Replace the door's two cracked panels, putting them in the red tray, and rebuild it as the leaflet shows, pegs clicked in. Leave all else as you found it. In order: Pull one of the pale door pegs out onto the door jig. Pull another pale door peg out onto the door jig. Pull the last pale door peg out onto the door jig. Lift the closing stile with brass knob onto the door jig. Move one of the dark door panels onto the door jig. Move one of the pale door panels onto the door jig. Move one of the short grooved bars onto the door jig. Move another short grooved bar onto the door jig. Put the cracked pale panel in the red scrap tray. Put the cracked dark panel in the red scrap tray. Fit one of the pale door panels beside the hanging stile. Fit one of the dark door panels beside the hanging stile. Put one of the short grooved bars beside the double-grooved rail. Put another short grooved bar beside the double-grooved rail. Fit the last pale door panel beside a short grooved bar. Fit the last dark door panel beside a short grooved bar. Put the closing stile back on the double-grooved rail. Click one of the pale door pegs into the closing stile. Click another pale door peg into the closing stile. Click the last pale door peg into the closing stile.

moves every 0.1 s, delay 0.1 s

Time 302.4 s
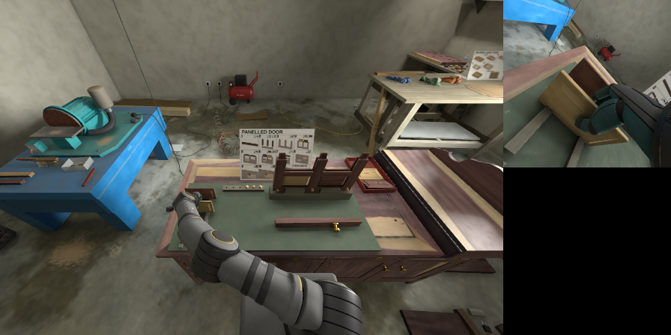C545 R433684368500600500500500600011t514528604i519553604m503553603e479604285 E500545

hold
hold
R501485500
R505470500
R521459502500499501500
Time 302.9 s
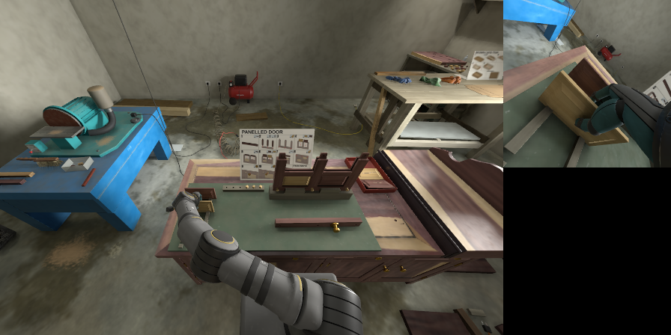C545 R433684368500600500500500600011t513528604i519552604m503552603e479603285 E500545

R541459503499498501500
R558463504498497502500
R567467504497496502500
R572469504497496503500
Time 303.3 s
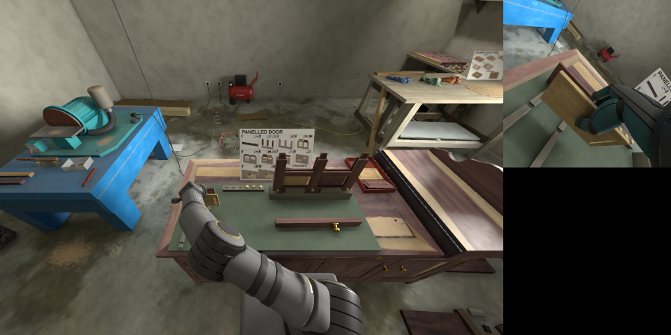C545 R442671369499600500498500600011t514528604i519552604m503552603e484586282 E500545

R573469505498497502500
R573469505498497503500
R572469505497497502500
R573469505497496503500
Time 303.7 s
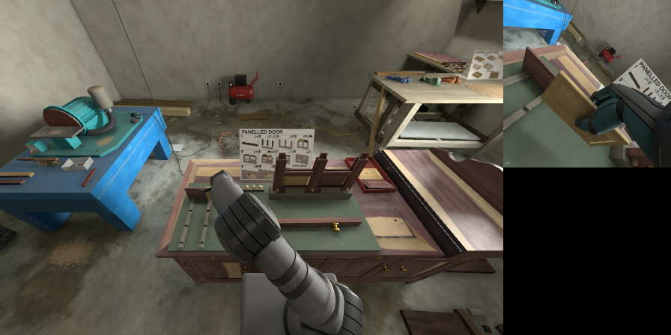C545 R470659370495600497493503600011t514528604i519552604m503552603e500567285 E500545

R573469506497497502500
R573469506498497502500
R572469505498498502500
R572469505
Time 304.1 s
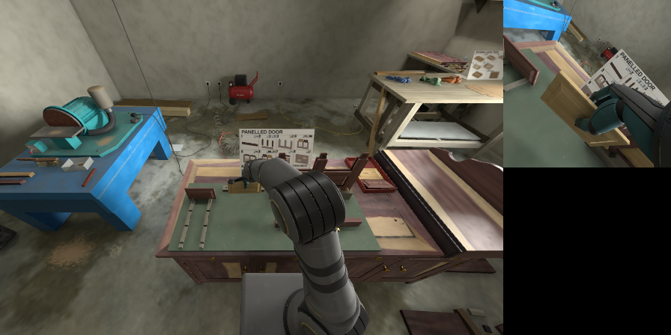C545 R495648372492599494489506599011t514528604i519552604m503552603e521556286 E500545

R572469505499499501500
R572469505
R572469505500500499500
R571469505500501499500
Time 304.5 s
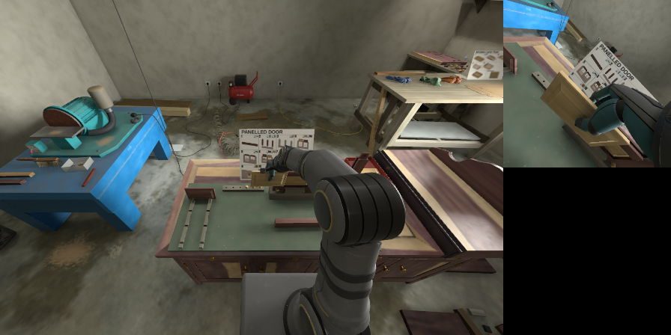C545 R521637374490599492488506599011t514528604i519552604m503552603e534552282 E500545

R571469505500502498500
R571470505500503498500
R572470505501504498500
R571470504501504498500e509504509
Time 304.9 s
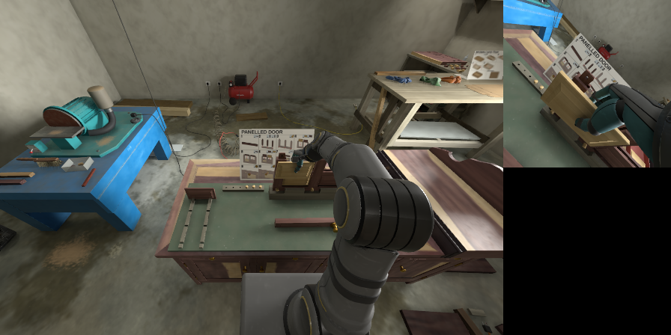C545 R546626375492599493490506599011t514528604i519552604m503552603e540552281 E500545

R571470504501503497500
R570469505501503497500
R571470505501503497500
R569471508501503498500
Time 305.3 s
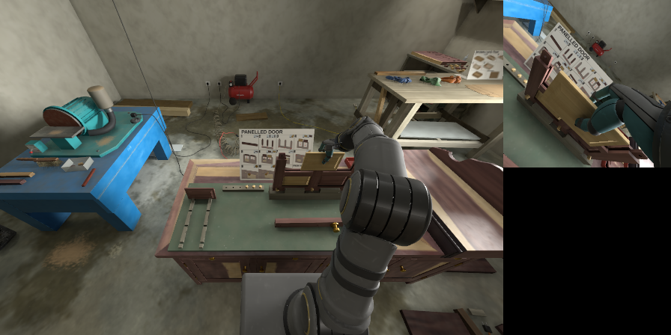C545 R572615377494600494494505600011t514528604i519552604m503552603e544553285 E500545

R565474513501503498500
R549481526501502498500
R533489536501502498500
R515497539501501499500
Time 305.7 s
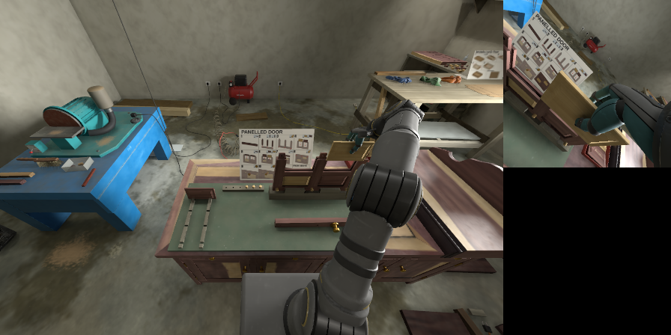C545 R593606380496600495497505600011t514528604i519552604m503552603e553561295 E500545

R505500533
R500500520
hold
hold
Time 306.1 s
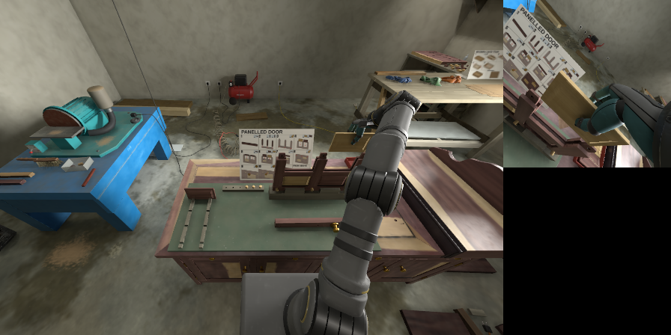C545 R598605393497600495498504600011t514528604i519552604m503552603e560572305 E500545

R500499500
hold
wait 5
R499500500
hold
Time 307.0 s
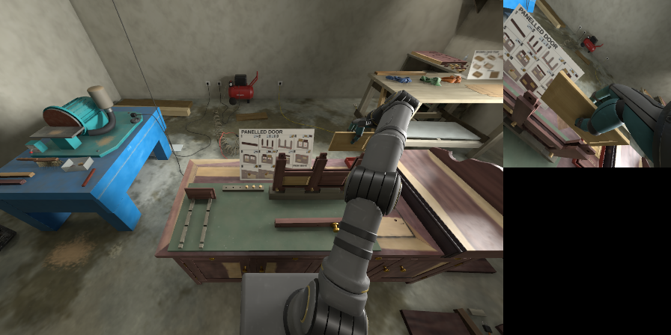C545 R599605393497600496498504600011t514528604i519552604m503552603e560573306 E500545

hold
R500499499
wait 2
R500500499500499500500
R501501499500498500500
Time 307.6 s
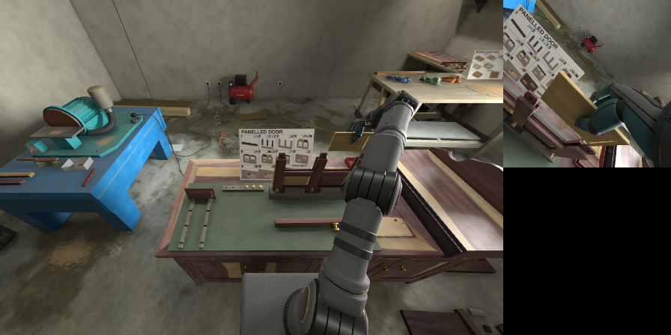C545 R598605393497600496498504600011t514528604i519552604m503552603e559572306 E500545

R501503499
R501506499
R500511499
R499514500
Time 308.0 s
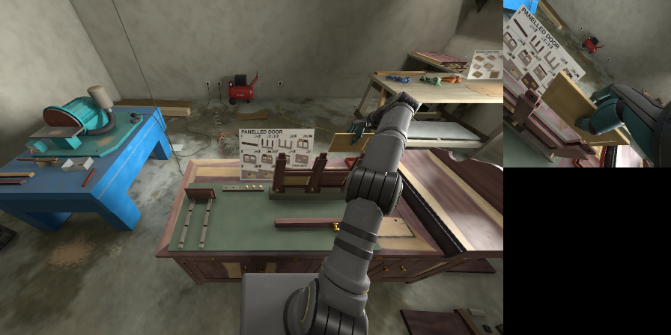C545 R599607393497600496497504600011t514528604i519552604m503552603e560572305 E500545

R500516500
R500516500
R500512500
R500507500
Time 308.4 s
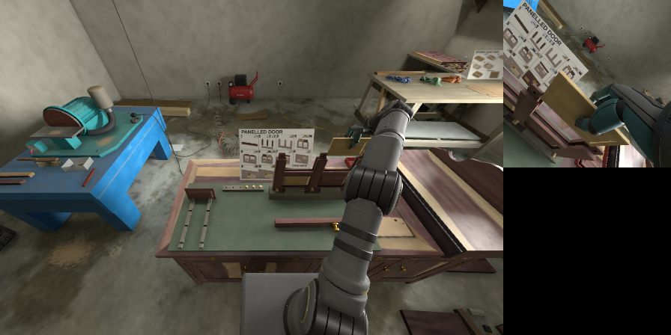C545 R599612393497600496497504600011t514528604i519552604m503552603e559571305 E500545

hold
hold
hold
R500500500
R500501500
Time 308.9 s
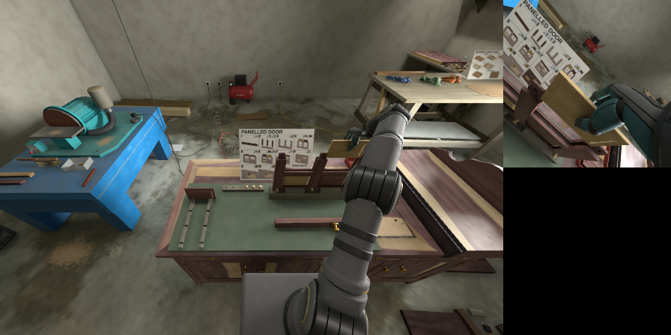C545 R598614393497600496497504600011t514528604i519552604m503552603e558571305 E500545

R500503499
R500504499
R500505500
R500505500
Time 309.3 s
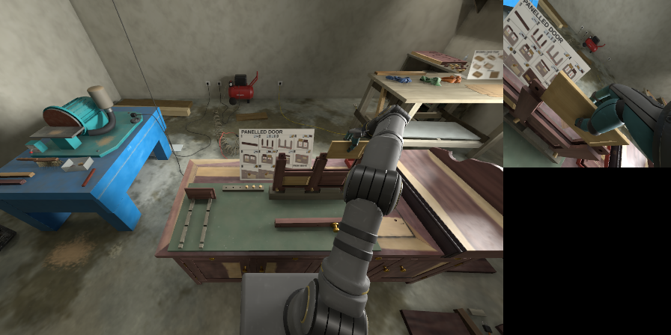C545 R599615393497600496497504600011t514528604i519552604m503552603e558571305 E500545

R500504500
R500502500
hold
hold
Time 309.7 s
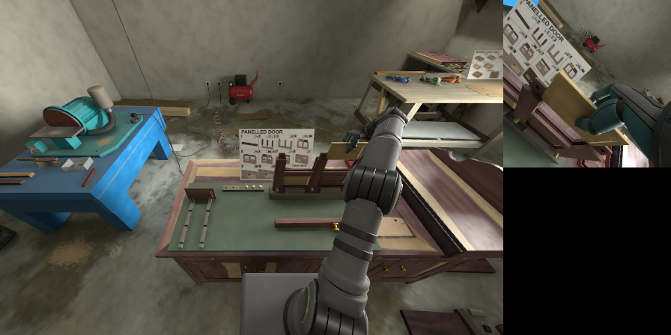C545 R598617393497600496497504600011t514528604i519552604m503552603e558571305 E500545

hold
R500511500
R500523500
R500534500
R500536500
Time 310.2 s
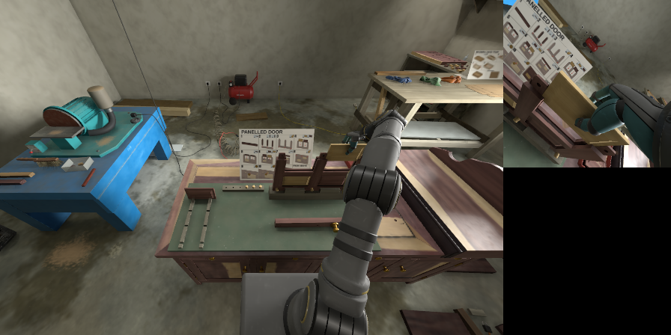C545 R598621393497600496497504600011t514528604i519552604m503552603e558571305 E500545

R500532499
R500526499
R500519500
R500514500
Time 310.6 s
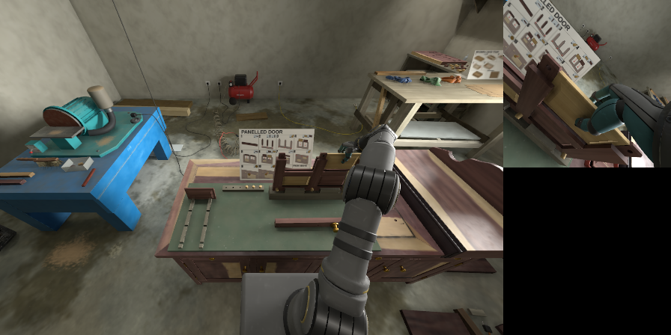C545 R598632393497600496496504600011t514528604i519552604m503552603e559572306 E500545

R500508500
hold
hold
hold
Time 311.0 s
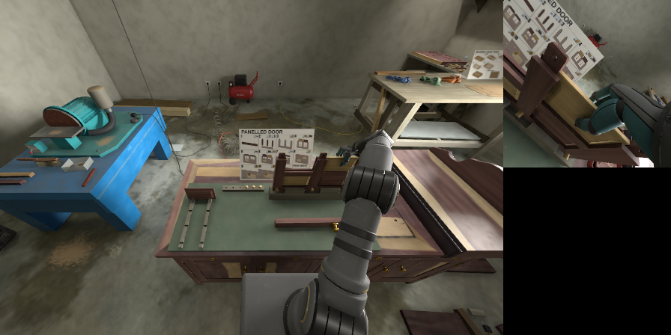C545 R598636393497600496497504600011t514528604i519552604m503552603e559573306 E500545

Rt501511496i500494498m500495498
Rt500504499i500498499m500498499
Rt500499500i500501500m500501500
R500497500t500499500i500501500
R500484500t500498500i500502500m500502500
R500469498t500498500i500502500m500502500
R500458491t500494500i500505501m500505501
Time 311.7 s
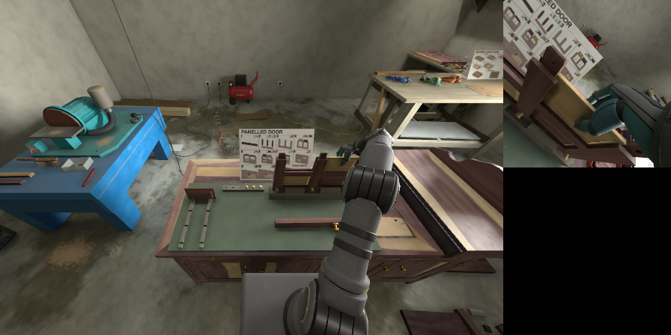C545 R598634393497600496497504600016t513526604i519554604m503554603e559572306 E500545

R499457481t500493500i500507501m501506501
R495469462499500501500i501505501m502505502e485469472
R488485448499501501500t499497500i501502500m502502501
R468501453499502502500i501500500
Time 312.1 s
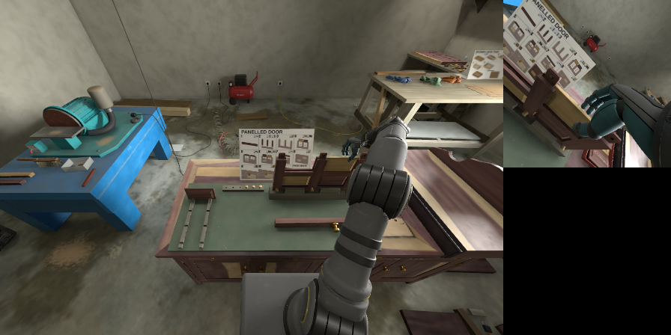C545 R597621384497600496497504600028t513519604i519561605m504560605e556566300 E500545

R448511468498502502500m501500500
R433517486497502502500t500499500
R429519495497502502500
R428519498497503503500
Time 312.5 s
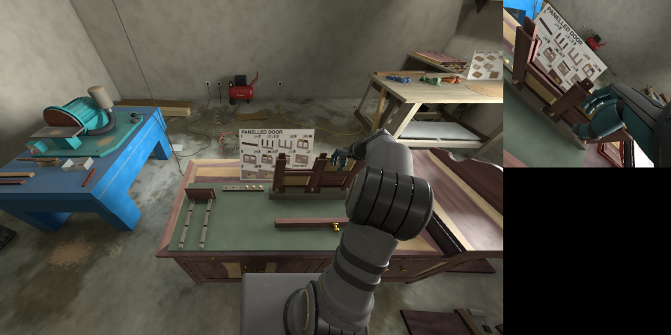C545 R579624373495600495500505600029t513518604i520560605m505560605e547555287 E500545

R429519499497503503500
R429519499497503503500
R429519499498502502500
R429519499498502503500
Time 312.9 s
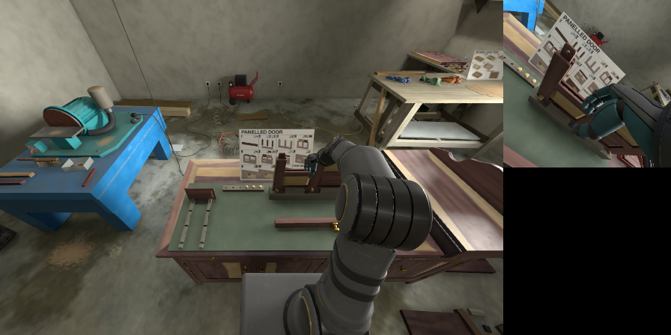C545 R557630373492599492503508600030t513518604i520560605m505560605e540552282 E500545

R429519500498502503500
R429519501498503503500
R429519502499502504500
R429519503500502504500
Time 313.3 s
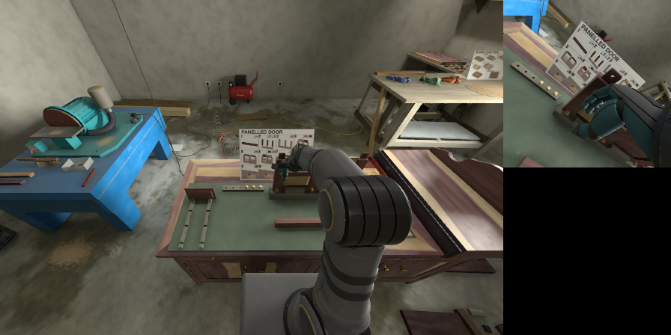C545 R528638373488599490506511599030t513518604i520560605m505560605e534552282 E500545

R430519505501501505500
R430519507501500506500
R431519509502500507500
R431519511502499507500
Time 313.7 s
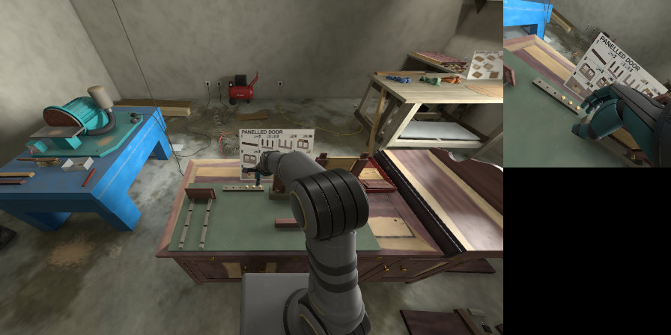C545 R502645375482598490506511599030t513518604i520560605m505560605e526555287 E500545

R431518512503499507500
R431518513504499508500
R431518513504499508500
R432519514504498509500
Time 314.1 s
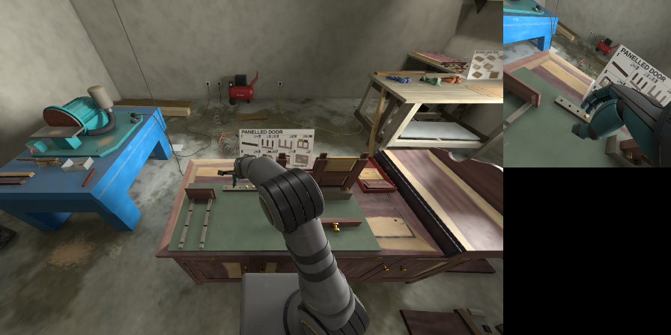C545 R477652379474596493504508600030t513518604i520560605m505560605e515562293 E500545

R432519514504498509500
R433519514504498509500
R432518514504499508500
R438520513504499507500
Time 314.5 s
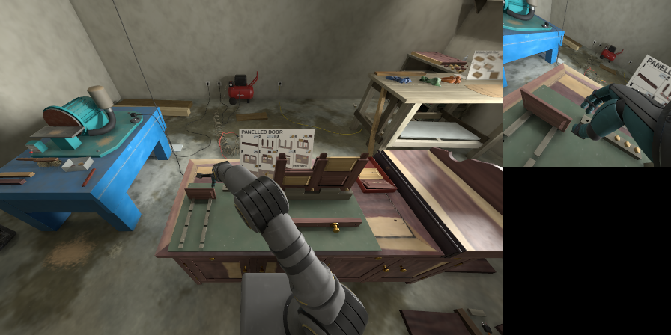C545 R451659384465593496501504600030t513518604i520560605m505560605e503574298 E500545

R447522511504499507500
R466524508
R484522505
R497515503
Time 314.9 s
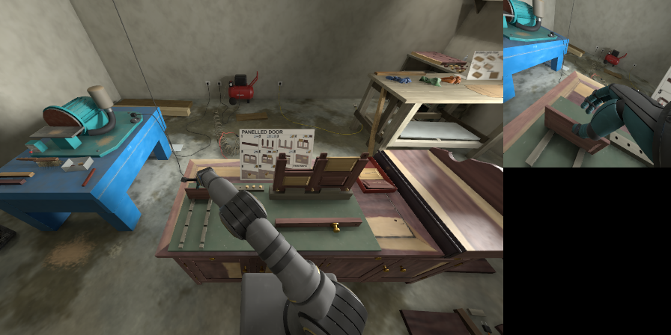C545 R434667387459591499500501600030t513518604i520560605m505560605e494590302 E500545

R501507501501500501500
hold
hold
hold
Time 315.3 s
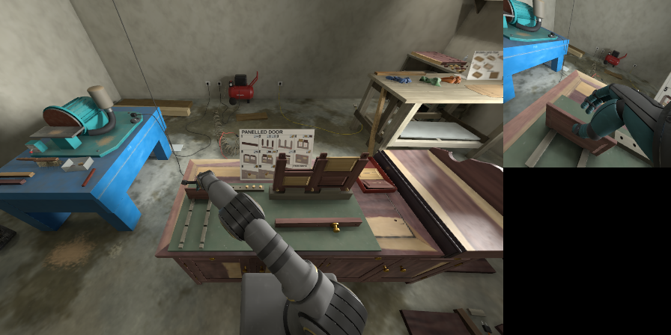C545 R433670388458591500500500600030t513518604i520560605m505560605e493593303 E500545

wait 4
R502498501
hold
hold
hold
R501510500
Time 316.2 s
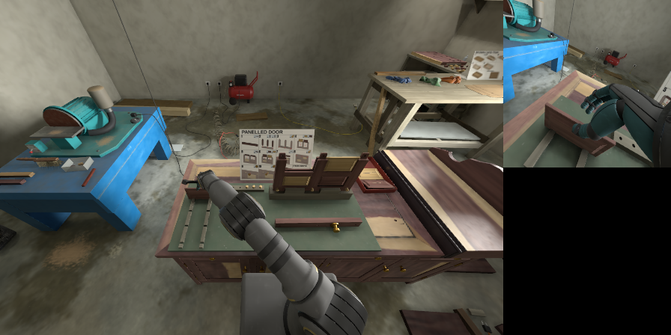C545 R433670388458591500500500600030t513518604i520560605m505560605e494593303 E500545

R501521501
R502530501
R501530501
R501527500
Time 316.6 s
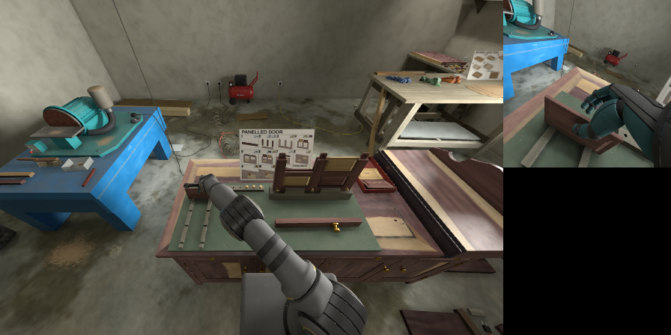C545 R434677388458591500500500600030t513518604i520560605m505560605e493597304 E500545

R501521500
R501512500
R501504500
hold
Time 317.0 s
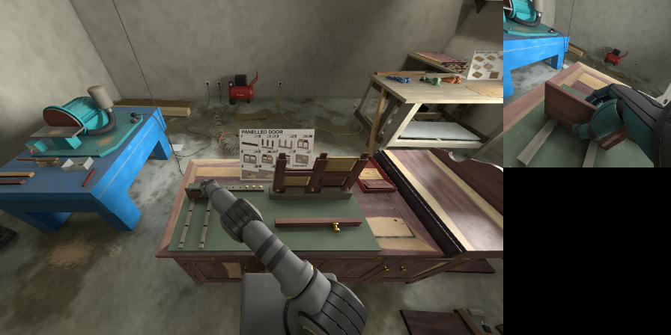C545 R433684388458591500500500600030t513518604i520560605m505560605e493603305 E500545

hold
Rt500507501i499496501m498496501
Rt501513498i499492498m498492497
Rt501514497i499492498m498492497
Rt502515496i499492498m500492497
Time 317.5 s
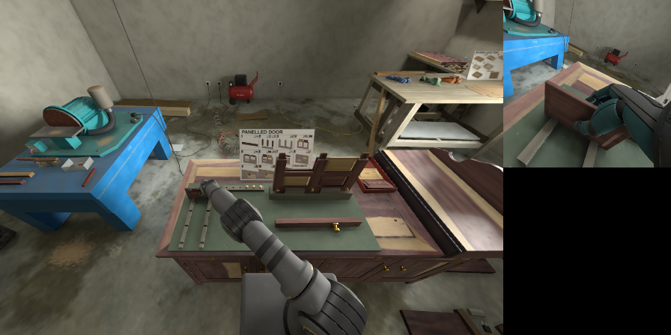C545 R433684388458591500500500600016t513526604i519555604m504555604e493603305 E500545

Rt502514496i499492497m500492496
hold
Rt501514495
hold
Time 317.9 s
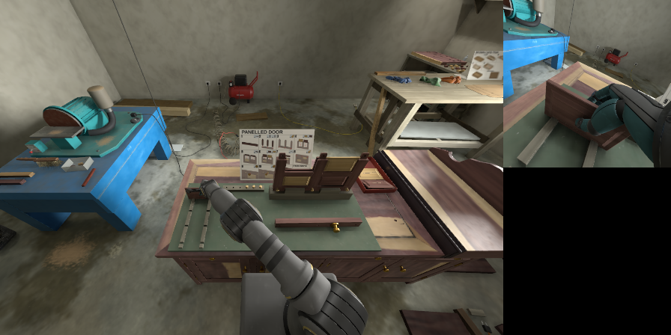C545 R433684388458591500500500600011t513528604i519552603m503552602e493603305 E500545

hold
R502485500
R505470500
R520457497499500500500
R538454493498500499500
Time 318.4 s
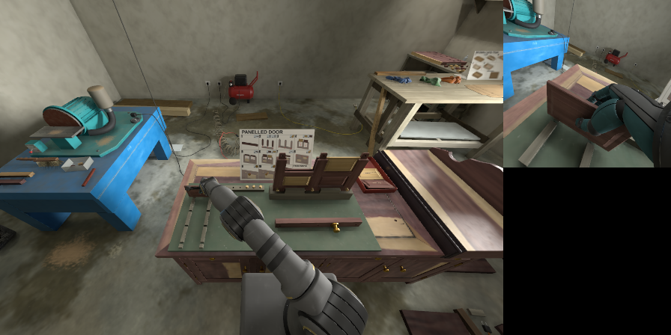C545 R434680388458591500500500600011t513529604i519553603m503552602e493599305 E500545

R554455489497500498500
R562457487497500497500
R566460486497500497500
R568460486497500497500
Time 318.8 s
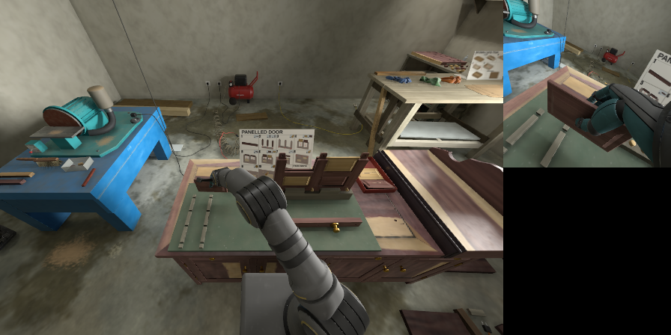C545 R453663384460591498500503600011t513529604i519553603m503552602e504579303 E500545

R568460486496500498500
R568460486496500498500
R568460487496500498500
R568460487497500497500e537474470
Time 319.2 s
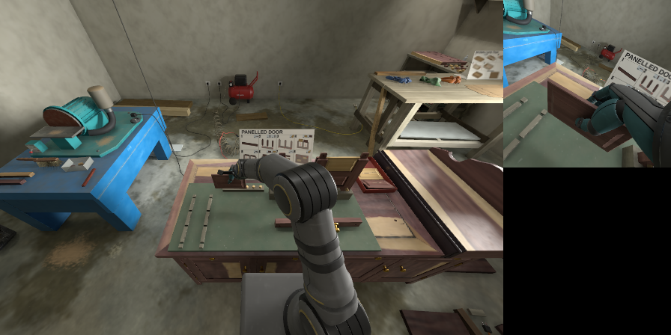C545 R477649379462592495501506600011t513529604i519553603m503552602e521563297 E500545

R568460488497500498500
R568460490497500498500
R569460493
R569460495498499500500
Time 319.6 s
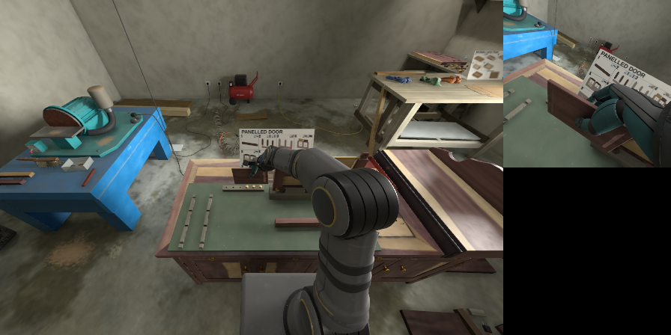C545 R501635375464593492502509600011t513529604i519553603m503552602e534554286 E500545

R570460498500499502500
R570459501501499503500
R570460505502499504500
R569460508502499504500
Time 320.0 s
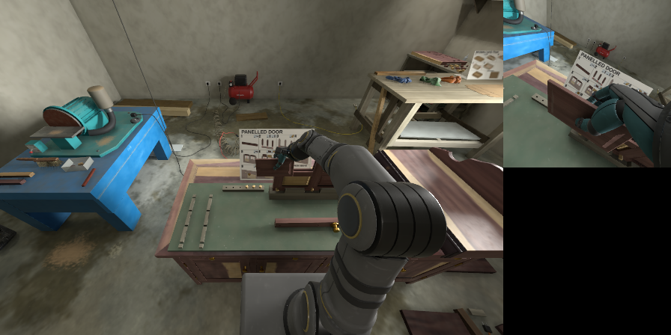C545 R525621374462592492501509600011t513529604i519553603m503552602e540551278 E500545

R567462512503498505500
R562465517503498505500
R549475528503499504500
R533485538
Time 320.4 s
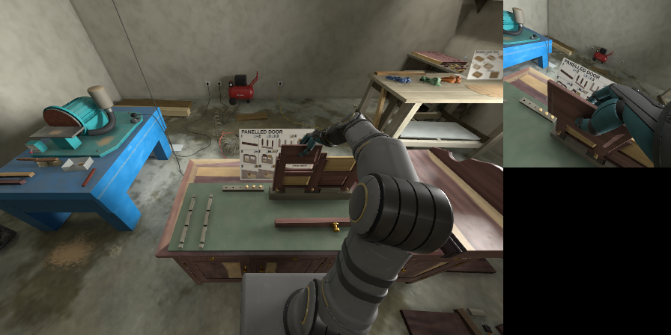C545 R548607379457590495498505600011t513529604i519553603m503552602e545552281 E500545

R516495539501500501500
R506500533
R501501520
hold
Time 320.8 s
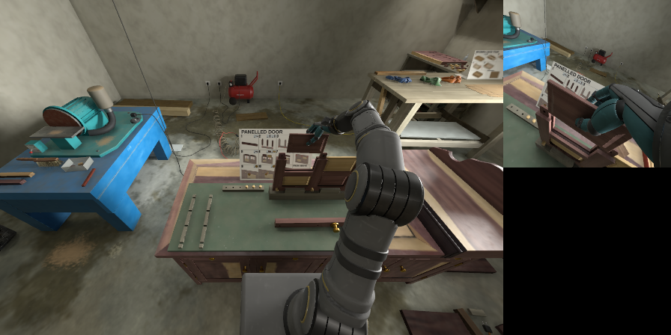C545 R554605392456590495497504600011t513529604i519553603m503552602e551559293 E500545

hold
hold
hold
hold
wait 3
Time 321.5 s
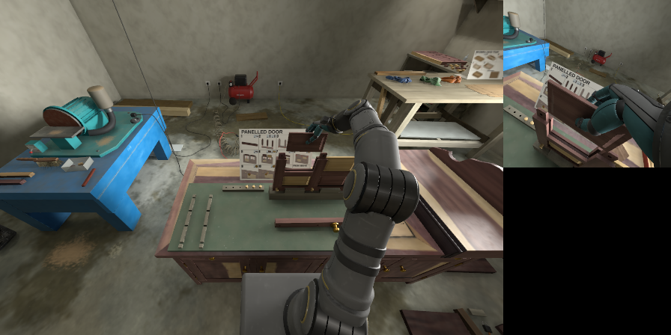C545 R554605393456590496498504600011t513529604i519553603m503552602e551560295 E500545

R499499500
hold
hold
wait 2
R501500500501497501500
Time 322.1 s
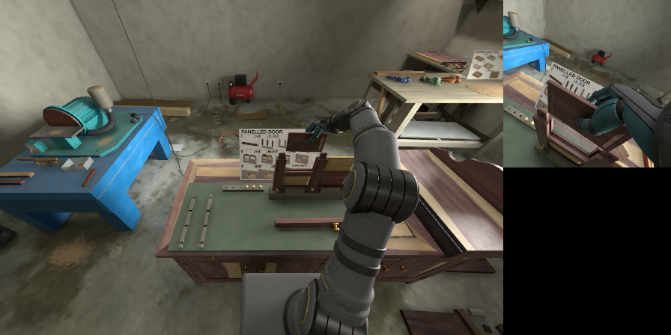C545 R554605393456590496498504600011t513529604i519553603m503552602e551560295 E500545

R501500500502494502500
R501503500
R501506500
R500511500
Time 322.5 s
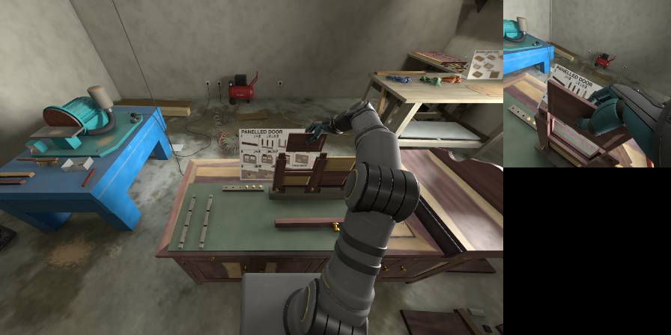C545 R554606393455589495493502600011t513529604i519553603m503552602e552561296 E500545

R500515500
R500517500
R500516500
R501512500
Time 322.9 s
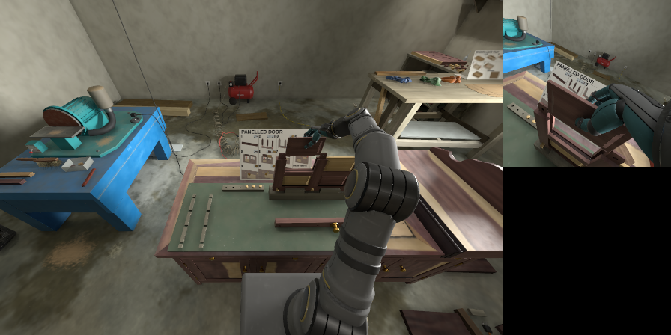C545 R554611393455589495492502600011t513529604i519553603m503552602e553561296 E500545

R501507500
hold
hold
hold
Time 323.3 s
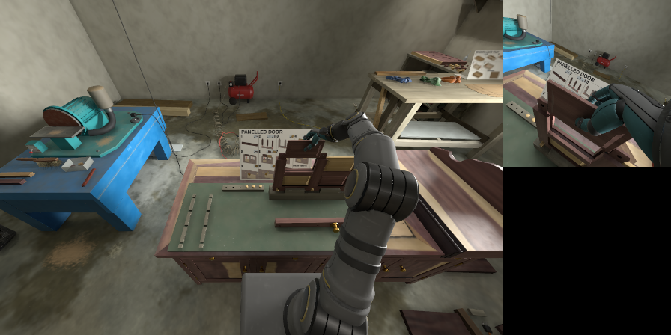C545 R554614393455589495492502600011t513529604i519553603m503552602e553562297 E500545

hold
R500500499
R500502499
R500504499
R500506500
R500506500
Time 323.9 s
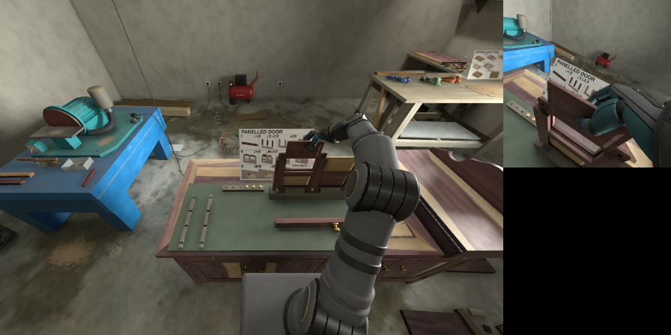C545 R554615393455589495492502600011t513529604i519553603m503552602e553562297 E500545

R500505500
hold
R501500500
hold
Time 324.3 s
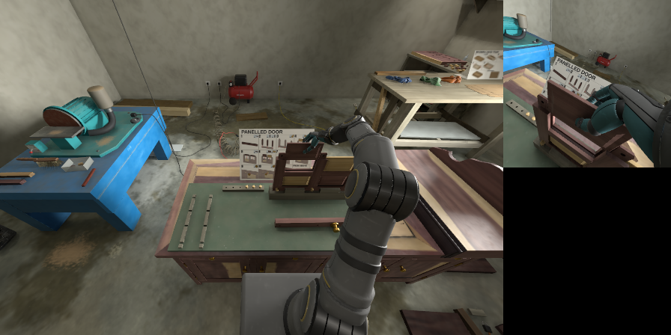C545 R554617393455589495492502600011t513529604i519553603m503552602e553562297 E500545

hold
R500511500
R500523500
R500534500
R501536500
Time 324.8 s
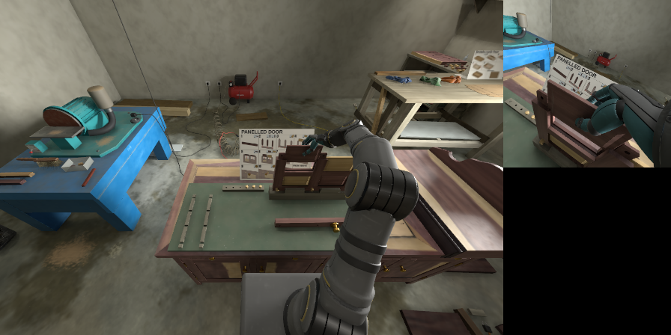C545 R554622393455589495492502600011t513529604i519553603m503552602e554562297 E500545

R500532500
R500526500
R500519500
R500514500
